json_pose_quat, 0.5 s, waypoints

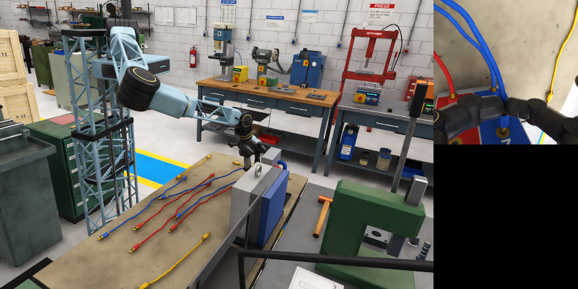R 718 55 109, 27 28 -92, 13 94 32, 0, tips 0 -15 159, 30 94 177, 0 8 161, -30 102 174. Base. Camera 925 -1160 746, -29 87 -40, 94 34 5
{"arm": {"position": [0.718, 0.055, 0.109], "rotation": [0.126, 0.087, 0.976, 0.155], "gripper": 0.000, "thumb": [0.000, -0.015, 0.159], "index": [0.030, 0.094, 0.177], "middle": [0.000, 0.008, 0.161], "ring": [-0.030, 0.102, 0.174]}, "base": [0.000, 0.000, 0.000]}

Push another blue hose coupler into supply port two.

{"arm": {"position": [0.725, 0.055, 0.108], "thumb": [0.000, -0.009, 0.155], "index": [0.030, 0.095, 0.177], "middle": [0.000, -0.002, 0.156], "ring": [-0.030, 0.107, 0.171]}}
